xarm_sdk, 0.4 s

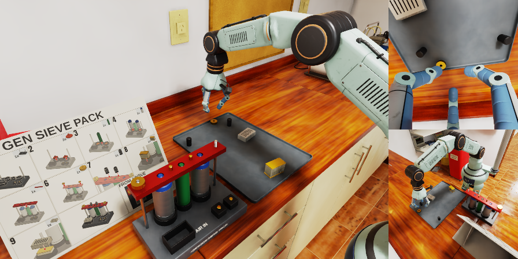R 682 -77 119, 12 -3 -99, 68 73 6, 44, tips 0 -30 146, 26 15 147, -26 15 146. Base. Camera 98 545 570, 62 -56 -55, -68 -73 -2
arm.set_servo_cartesian([682.3, -77.0, 119.3, 176.4, 6.3, 136.5])
arm.set_gripper_position(261)
arm.move_thumb(0.0, -30.0, 146.5)
arm.move_index(25.7, 14.9, 146.6)
arm.move_middle(-25.7, 14.8, 146.4)
base.move(0.0, 0.0, 0.0)

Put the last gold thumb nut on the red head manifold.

arm.set_servo_cartesian([707.5, -126.4, 73.6, 176.3, 6.8, 149.6])
arm.set_gripper_position(263)
arm.move_thumb(0.0, -30.1, 146.5)
arm.move_index(26.4, 14.7, 146.5)
arm.move_middle(-25.8, 14.8, 146.3)
base.move(-0.2, -0.1, 0.0)
